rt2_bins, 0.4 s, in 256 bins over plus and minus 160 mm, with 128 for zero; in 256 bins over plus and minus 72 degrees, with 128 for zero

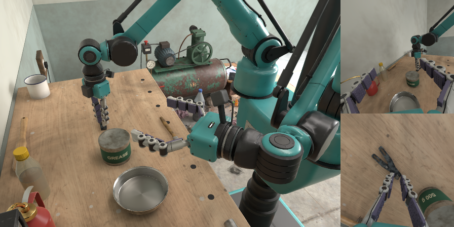R 617 -246 45, 0 0 -100, -53 85 0, 19. L 532 120 291, 61 -79 -7, -79 -62 5, 116. Camera 649 543 619, -28 -76 -59, -94 35 1

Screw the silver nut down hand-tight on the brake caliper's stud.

0 128 128 128 127 128 211 212 128 128 128 128 128 128 0
